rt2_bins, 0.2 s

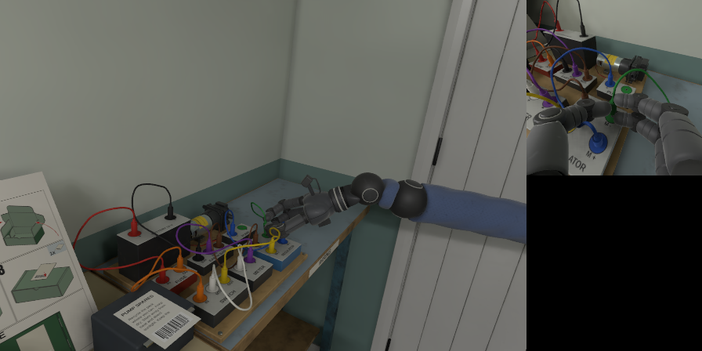R 830 -252 889, 87 2 -50, 2 -100 0, 3, tips 0 -16 159, 15 9 160, -15 10 158. Base. Camera 742 553 1304, 12 -94 -33, -98 -16 8

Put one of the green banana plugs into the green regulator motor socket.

0 125 128 127 128 130 127 255 128 130 128 128 127 128 128 127 128 128 128 128
